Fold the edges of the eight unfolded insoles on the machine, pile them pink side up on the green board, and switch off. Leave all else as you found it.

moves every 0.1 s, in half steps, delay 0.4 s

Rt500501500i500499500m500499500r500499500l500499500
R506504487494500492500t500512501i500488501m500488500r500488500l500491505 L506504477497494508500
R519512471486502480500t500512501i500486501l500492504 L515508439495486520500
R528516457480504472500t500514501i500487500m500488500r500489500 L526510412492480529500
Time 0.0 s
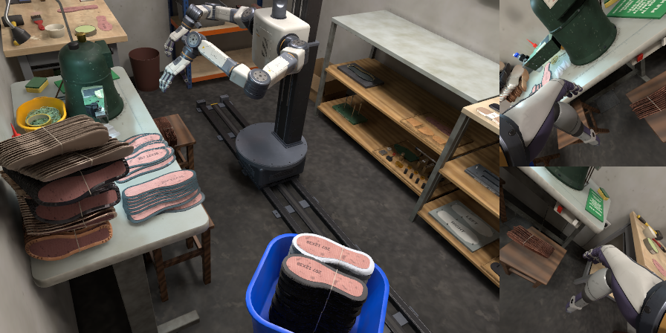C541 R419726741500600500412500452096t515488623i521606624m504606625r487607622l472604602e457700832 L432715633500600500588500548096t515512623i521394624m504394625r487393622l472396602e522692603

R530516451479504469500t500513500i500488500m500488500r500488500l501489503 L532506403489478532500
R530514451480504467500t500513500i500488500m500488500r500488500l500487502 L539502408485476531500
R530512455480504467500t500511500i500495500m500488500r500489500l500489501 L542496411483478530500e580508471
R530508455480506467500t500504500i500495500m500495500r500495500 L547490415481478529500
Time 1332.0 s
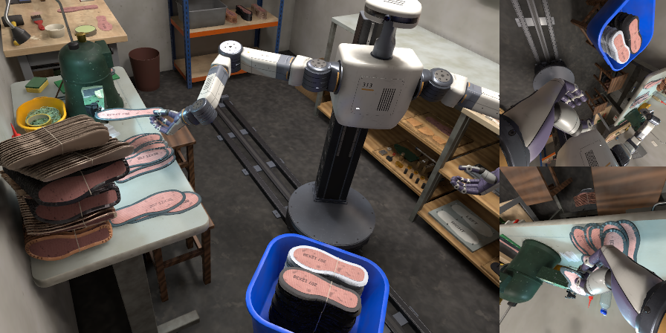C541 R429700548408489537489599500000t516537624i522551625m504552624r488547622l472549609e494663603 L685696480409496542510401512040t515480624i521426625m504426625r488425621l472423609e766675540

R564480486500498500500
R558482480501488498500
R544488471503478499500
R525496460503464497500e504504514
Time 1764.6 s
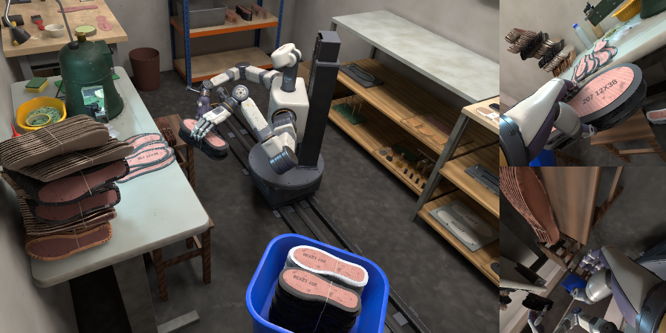C541 R453792688506469405490594468047t515516624i521578625m504578625r487578622l472580610e507783799 L478736560472593474568538563082t516495625i521392623m504404626r487406622l472400605e565750542

Lt500469496m501514499 B474570541
B478569541
B480568539
B482565538
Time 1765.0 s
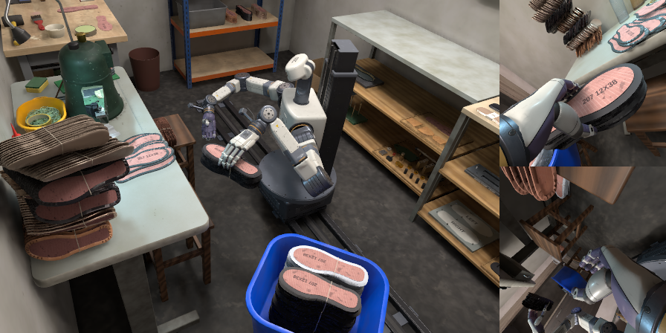C541 R468792644518469407494594467047t515516624i521578625m504578625r487578622l472580610e509783761 L509736521476593471560538571082t516495625i521392623m504404626r487406622l472400605e597750513

L501496503 B485562536
B488559535
B491554531
B493550528
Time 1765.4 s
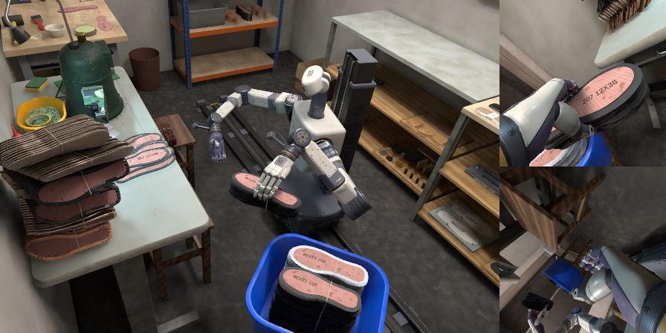C541 R485792602529469409498594467047t515516624i521578625m504578625r487578622l472580610e511783723 L540736484479593469551538577082t515495625i521392623m504404626r487405622l472400605e628750487

B494546526
B495539523
B497534520
B499528517
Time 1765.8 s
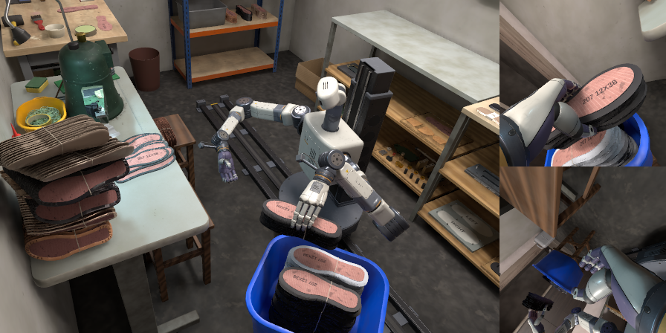C541 R501792567538469413501594467047t515516624i521578625m504578625r487578622l472580610e514783691 L567736456483593467543538582082t515495625i521392623m504404626r487405622l472400605e652750467

B499521513
B499515509
B499508504
hold
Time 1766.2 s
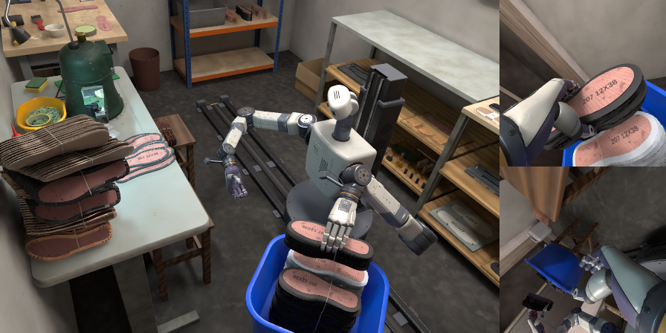C541 R511792545543469415503594467047t515516624i521578625m504578625r487578622l472580610e516783671 L585736438485593466538538585082t515495625i521392623m504404626r487405622l472400605e668750456

hold
hold
Li500510502r500502500
hold
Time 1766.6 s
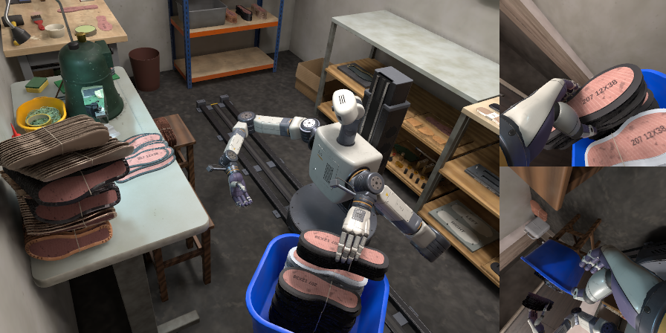C541 R515792537545469416504594467047t515516624i521578625m504578625r487578622l472580610e517783666 L591736432486593465536538585082t515495625i521392623m504404626r487405622l472400605e672750453

hold
Lr499500500
hold
hold
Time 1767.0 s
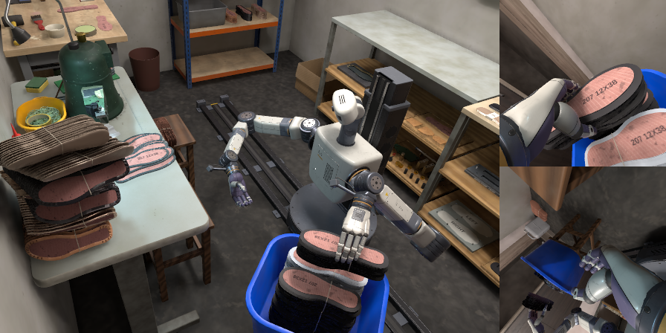C541 R515792538545469416504594467047t515516624i521578625m504578625r487578622l472580610e517783666 L591736432486593465536538585082t515495625i521393623m504404626r487406622l472400605e672750453

L484510486506500500500r500502501
L466526471511500498500
L454536463516502497500r500503500
L453534465516502497500
L459532467513502498500
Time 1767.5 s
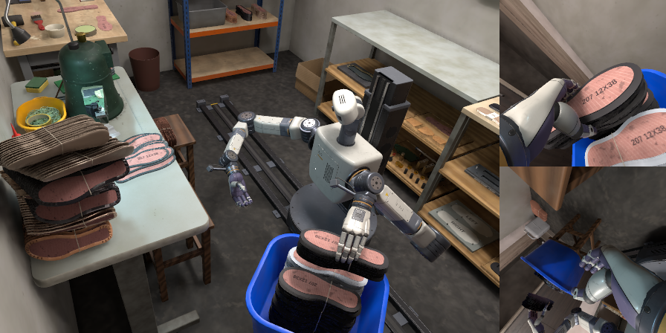C541 R515792538545469416504594467047t515516624i521578625m504578625r487578622l472580610e517783666 L591736432486593465536538585081t515495625i521394623m504404626r487405622l472400605e672750453

L464534470511500498500t500469497r500501500
L476534479509500499500
L485534488
L495536496
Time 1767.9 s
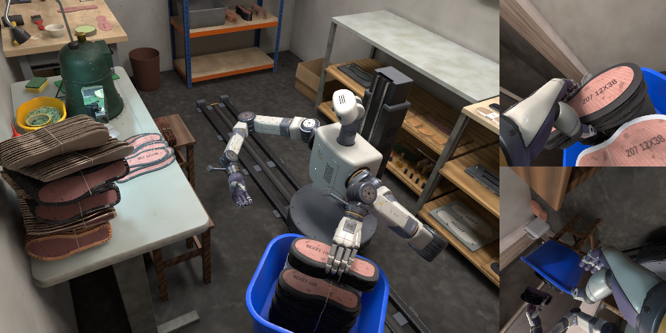C541 R515792538545469416504594467047t515516624i521578625m504578625r487578622l472580610e517783666 L583743426487596475537528588081t515495625i521394623m504404626r487406622l472400605e669748453

L500536500
L499522502
hold
hold
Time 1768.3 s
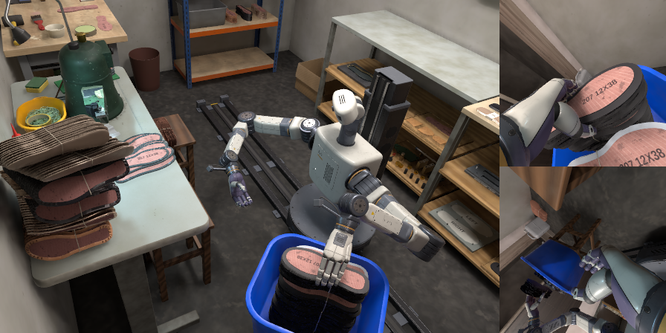C541 R515792538545469416504594467047t515516624i521578625m504578625r487578622l472580610e517783666 L577751421489598481538522590081t515495625i521394623m504404626r487406622l472400605e667749452

L502496501
hold
L502500501
L499504502
